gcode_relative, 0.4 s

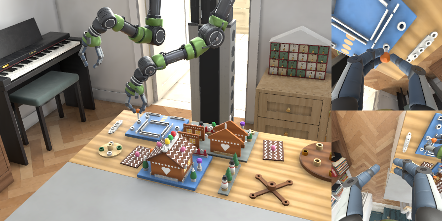R 500 -408 321, 19 -8 -98, -23 96 -13, 29, tips 0 -24 145, 12 23 146, -12 23 146. L 471 -199 89, 0 0 -100, 49 -87 0, 12, tips 0 14 145, 12 -14 146, -12 -16 146. Base. Camera 1863 635 951, -79 -39 -48, -41 91 -7

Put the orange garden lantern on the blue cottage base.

T1 G91 G1 X0.0 Y0.0 Z0.0 A0.0 B0.0 C0.0 S29.8
T2 G91 G1 X2.9 Y0.4 Z-13.6 A0.9 B0.6 C0.0 S0.0
